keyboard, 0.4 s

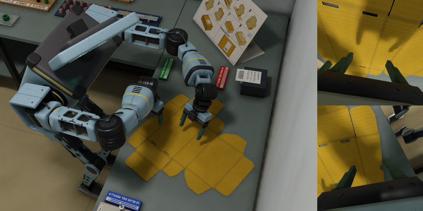R -87 1373 976, 4 100 -6, -76 7 65, 80. L 76 1373 902, -31 91 -29, 70 1 -71, 90. Base. Camera 2229, -4 80 60, 100 4 0

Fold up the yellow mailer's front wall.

R> d3 f38 w9 e2 L> d3 f42 s5 q2 j1
